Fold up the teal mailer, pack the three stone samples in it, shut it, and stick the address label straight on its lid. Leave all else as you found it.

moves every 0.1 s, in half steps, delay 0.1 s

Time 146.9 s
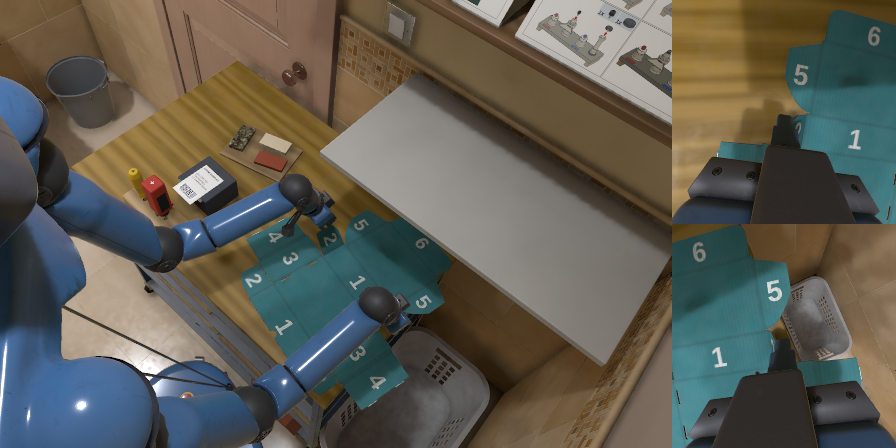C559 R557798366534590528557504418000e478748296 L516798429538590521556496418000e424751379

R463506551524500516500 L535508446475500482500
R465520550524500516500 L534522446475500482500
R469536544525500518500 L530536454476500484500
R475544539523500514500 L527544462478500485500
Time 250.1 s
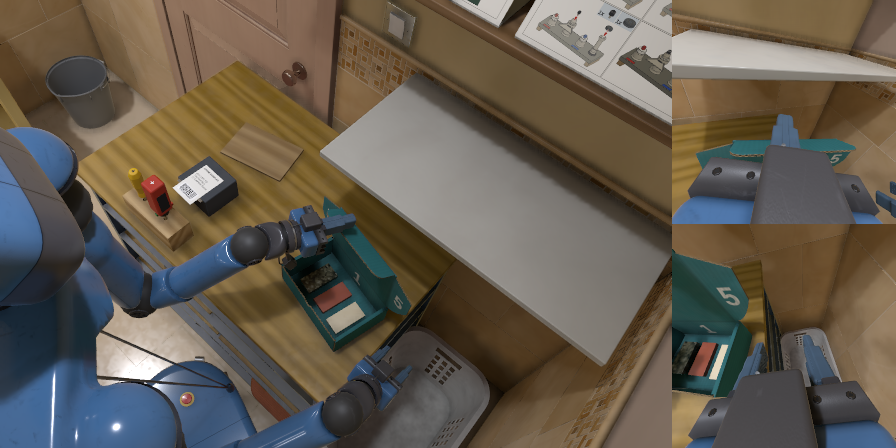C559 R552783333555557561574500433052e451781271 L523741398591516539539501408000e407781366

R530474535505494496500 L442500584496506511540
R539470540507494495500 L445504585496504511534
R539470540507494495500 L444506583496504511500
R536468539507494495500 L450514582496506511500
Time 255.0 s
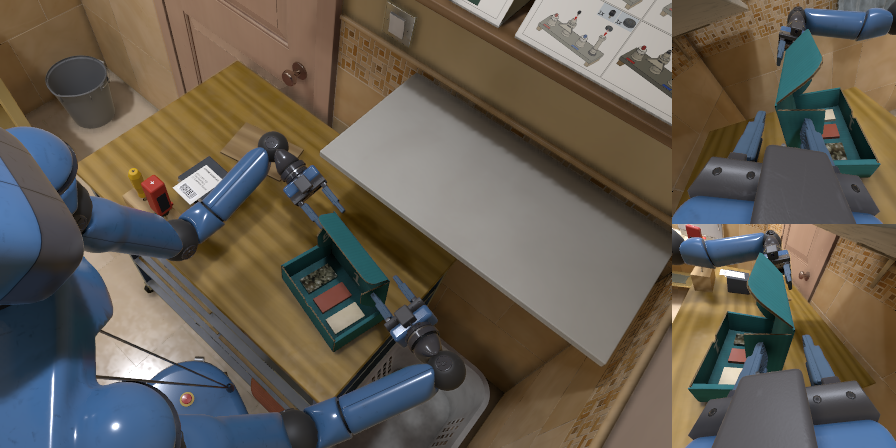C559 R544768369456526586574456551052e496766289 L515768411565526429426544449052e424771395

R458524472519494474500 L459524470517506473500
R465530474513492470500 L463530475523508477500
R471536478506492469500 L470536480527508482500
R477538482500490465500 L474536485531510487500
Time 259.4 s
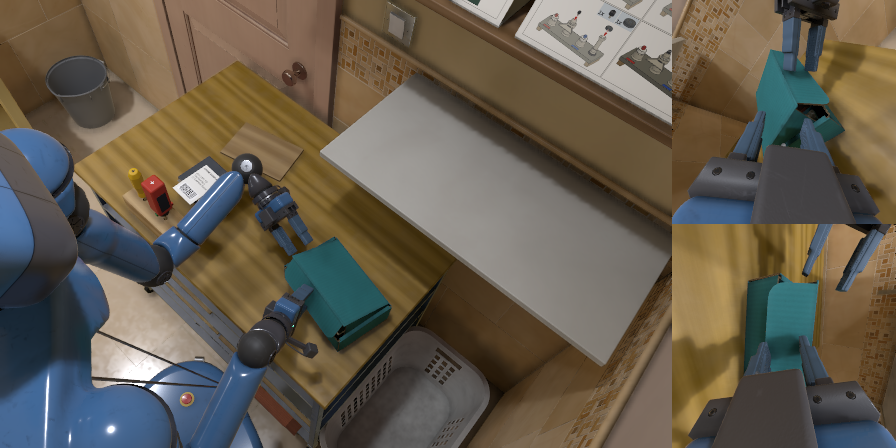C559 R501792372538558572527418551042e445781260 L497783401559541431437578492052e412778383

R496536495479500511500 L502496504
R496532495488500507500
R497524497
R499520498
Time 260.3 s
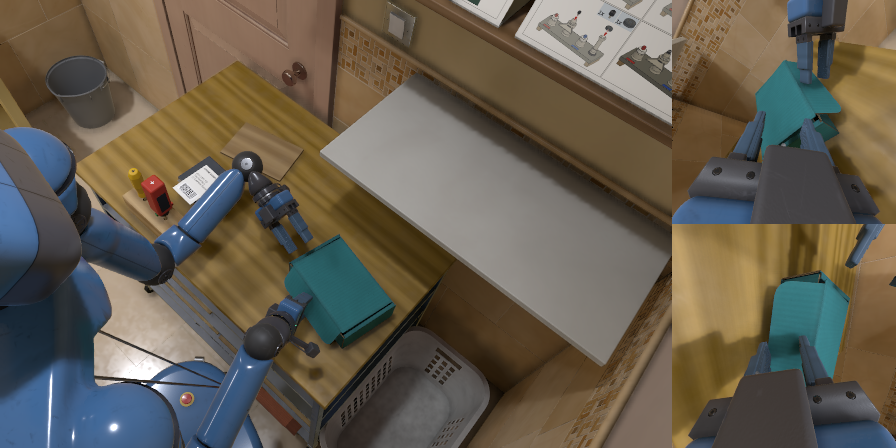C559 R500801371533569564532428561042e446781264 L497783402559541430437578492052e412778383

L525510498500498500500
R501500502502500499500 L547520497500496500500
R500484504510500493500 L535522500500496500500
R497466508521500489500 L512518502
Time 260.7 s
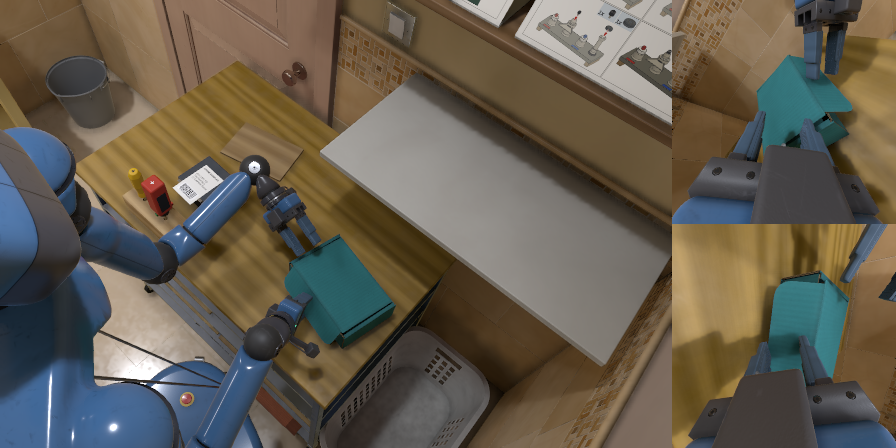C559 R500801371534568565531426560042e446781264 L503785401560541431438578491052e414777384

R493456509527498486500 L500516500
R493454509527498486500 L497516499
R495456509527498486500 L499512498
R497460508525498487500
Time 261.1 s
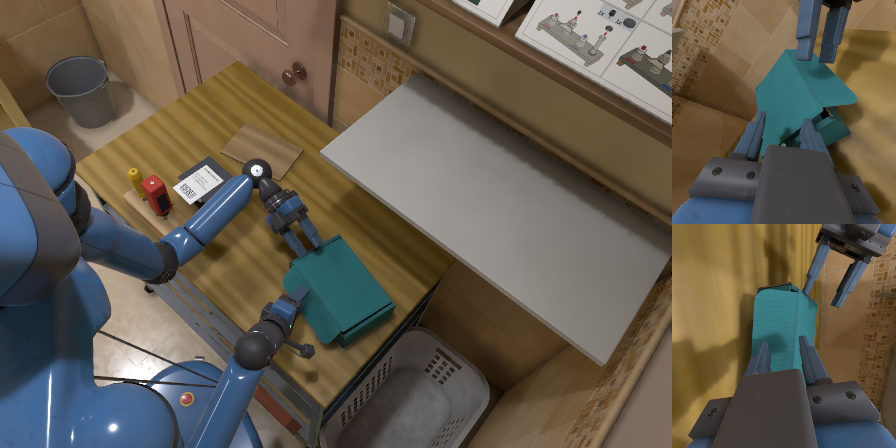C559 R499791373539550577523414545042e444780258 L504788401561540432438578491051e414777384

R498476505517498493500
R499492503
hold
hold
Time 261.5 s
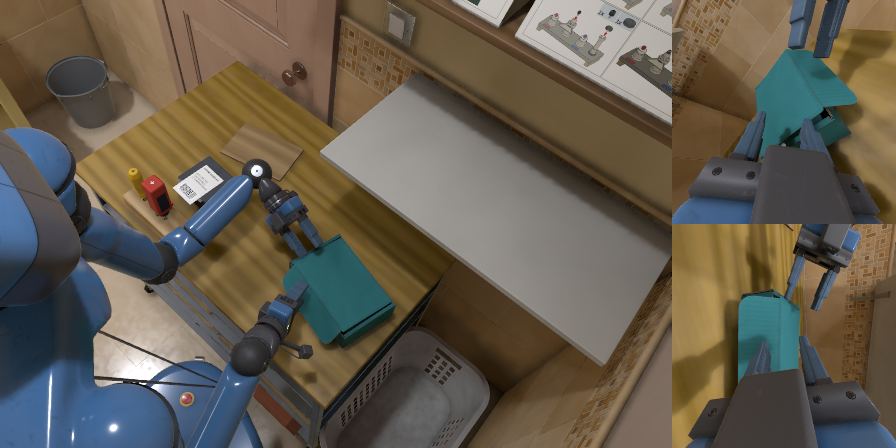C559 R498787374541540582518409536042e442780255 L504788401561540432438578491051e414777384

hold
hold
R503502503
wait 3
L498508501492506497500
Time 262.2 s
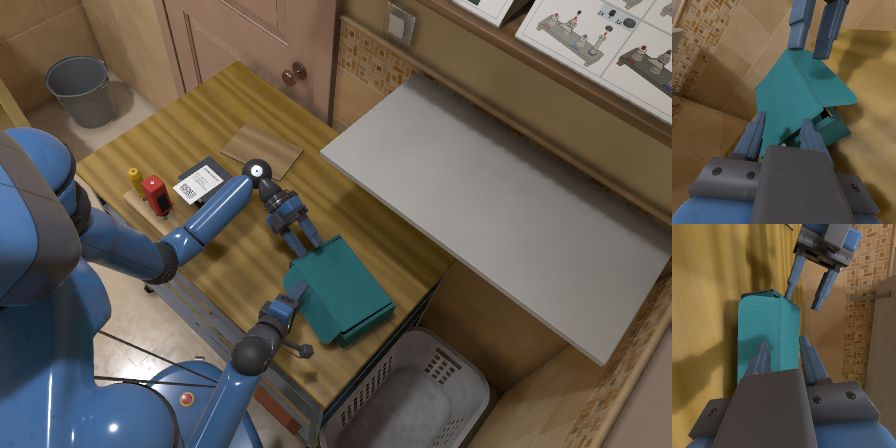C559 R499787374541541582518409536042e443780255 L504788401561540432438578491051e414777384

L495506504483514492500
L495506504481516491500
L495506504483514490500
L497506503491510493500
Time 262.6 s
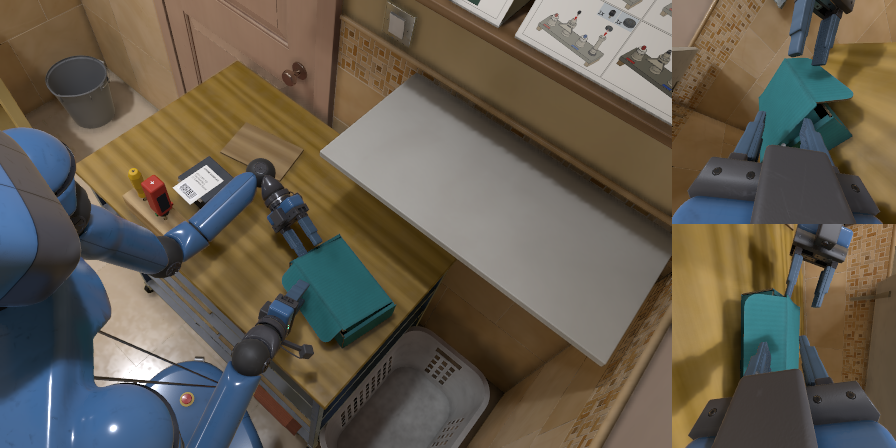C559 R499787374541541582518409536042e443780255 L503788402557527422443581486051e417776387

hold
hold
hold
R486522482494506502490 L503506501501500502517
R474542465489510505500 L505504502
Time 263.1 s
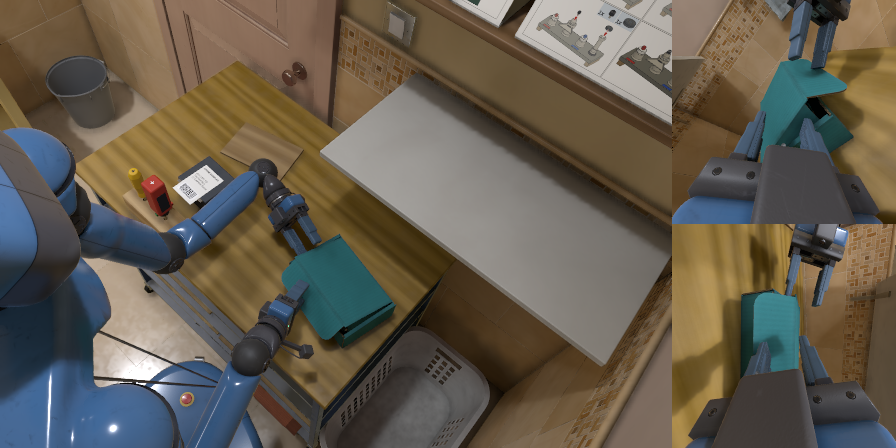C559 R499787374541540582518409536042e443780255 L503787402555523420444582485051e418775390

R483548470490510507500 L506502504503500501500
R502544484492508506500 L508502503
R514530496
R520512507498502501500 L501510502
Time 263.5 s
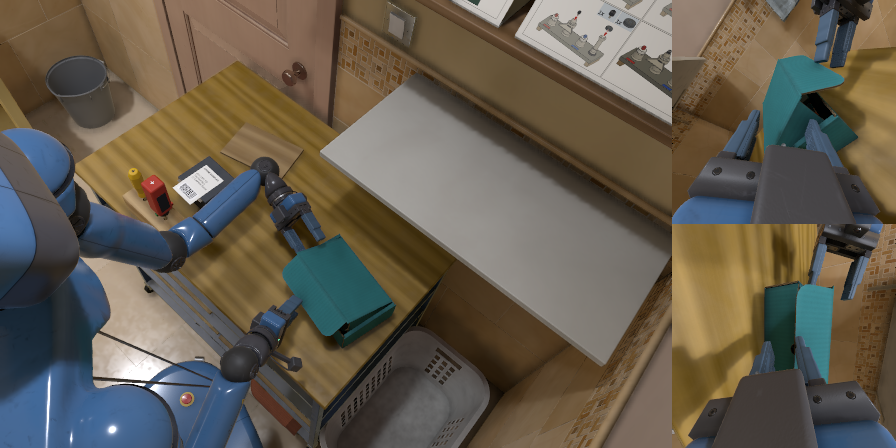C559 R495796368544548576524412541032e442779250 L504786403555523420444582485067e419774390

R521500513
R520490511
R518480512507500497500
R516474513512500493500
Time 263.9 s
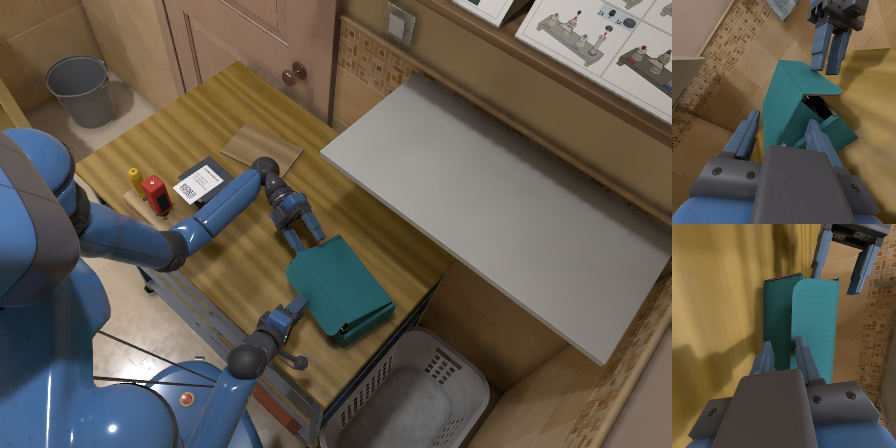C559 R499797369545548575525412541032e442779253 L504786403555523420444582485067e419774390

R517472514514500492500
R517472514516500491500
R520474515517500488500
R522476517519500488500
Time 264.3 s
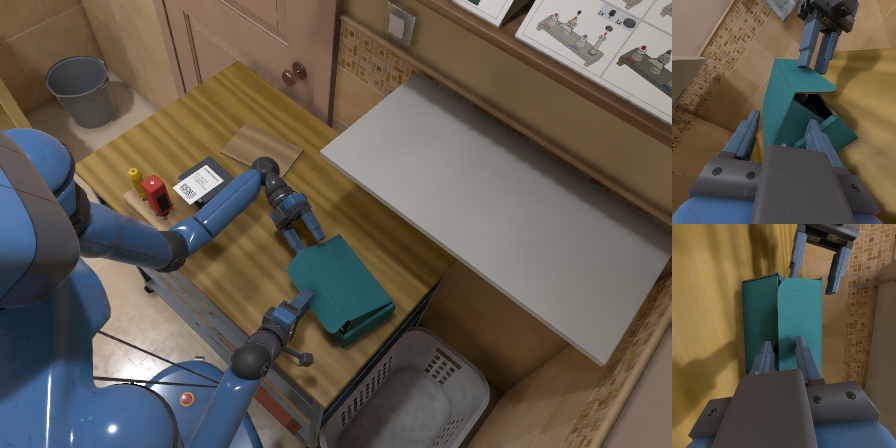C559 R502791372547537580519407532032e442779253 L504786403555523420444582485067e419774390

R523476518518500490500
R523478518516500491500
R516488513
hold
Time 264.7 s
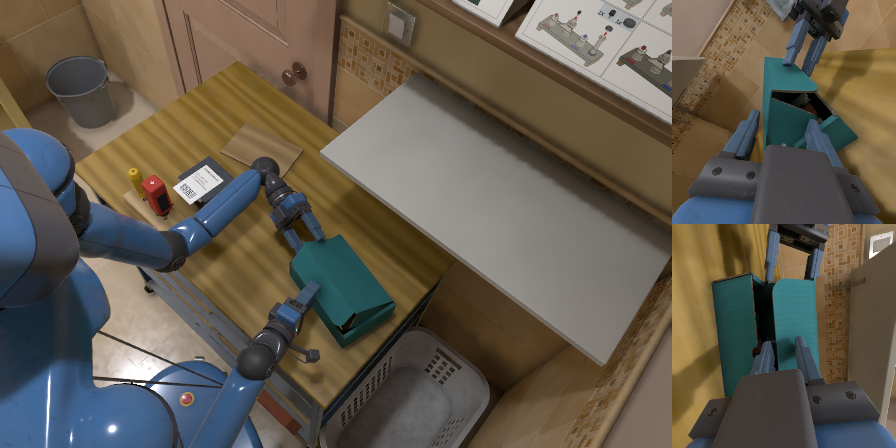C559 R507785375550522584511402519032e442780255 L504786403555523420444582485067e419774390

hold
R503502503
R506502504
R510504509491502508500
R515506511480502515500
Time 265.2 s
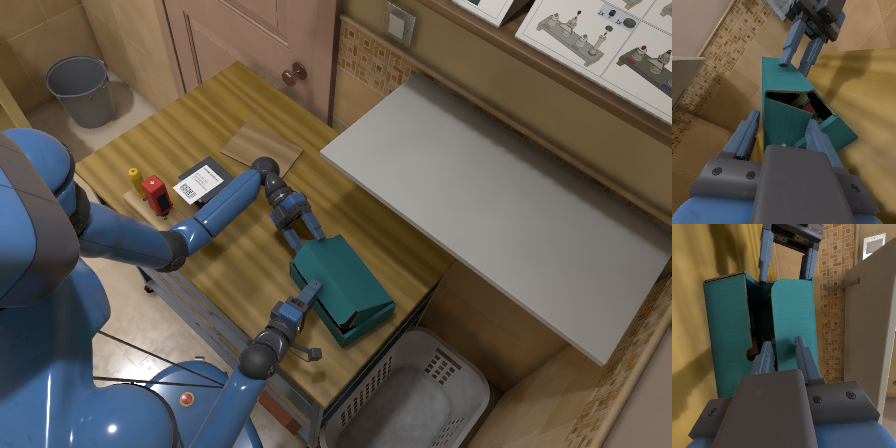C559 R507784376550521584510402518032e442780256 L504786403555523420444582485067e419774390

R512506508473500518500
R503508503468500518500
R497512497467500519500
R493516494467500520500
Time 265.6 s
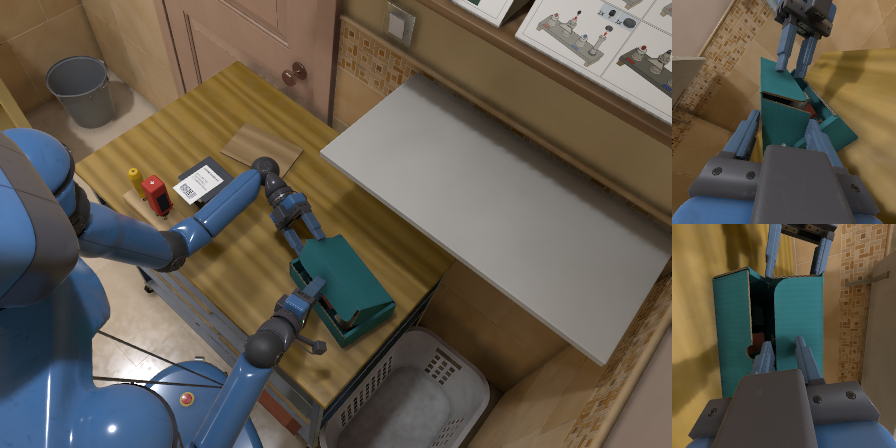C559 R509785376547541578521409535032e445781262 L504786403555523420444582485067e419774390

R490522491469500520500
R490526491472500516500
R491530493481500512500
R489534494488500507500
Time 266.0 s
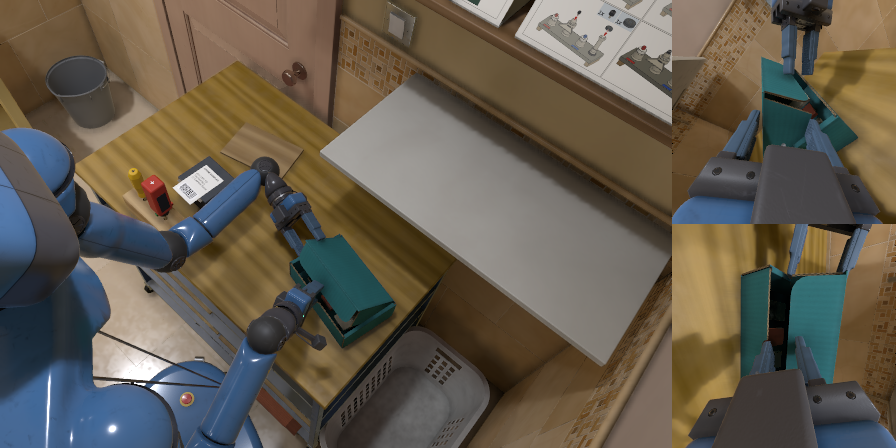C559 R506788374541562567532421553032e449781269 L504786403555523420444582485067e419774390

R489536494493498505500
R492534497
R496524500
R499510503498500501500
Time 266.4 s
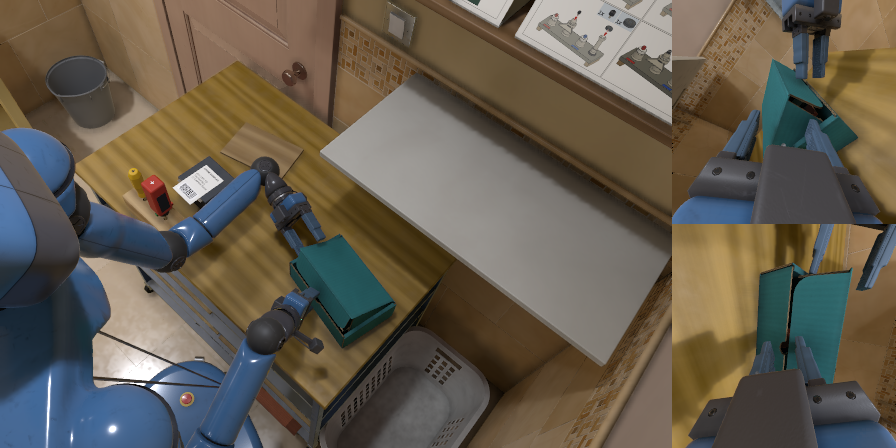C559 R504795372538566564535425557032e448781267 L504786403555523420444582485067e419774390

hold
R502502504
R500496504500500500510
R495466509502496499500
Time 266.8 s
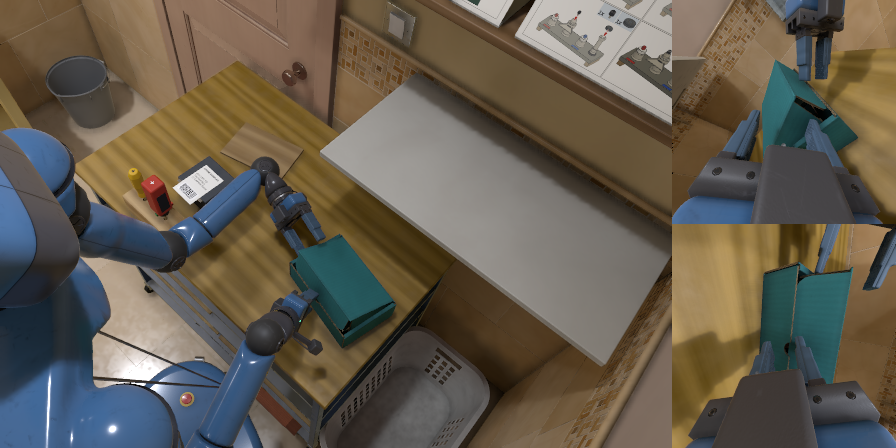C559 R504796372538567564535425557032e448781267 L504786403555523420444582485067e419774390

R488436514506492498500
R497434514507490497500
R514452512507490495500
R534488514
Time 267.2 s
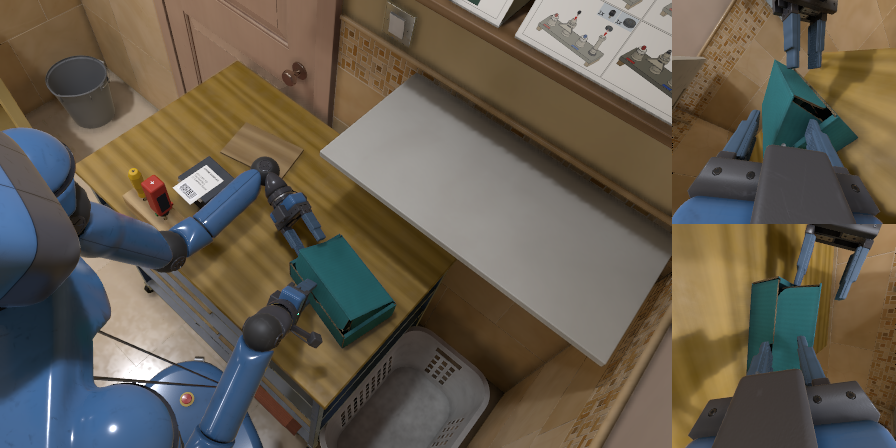C559 R503785374536563568531423556042e449781269 L504786403555523420444582485067e419774390

R543518514
R525532507497500503500
R501536497493500505500
R491542493491500504500
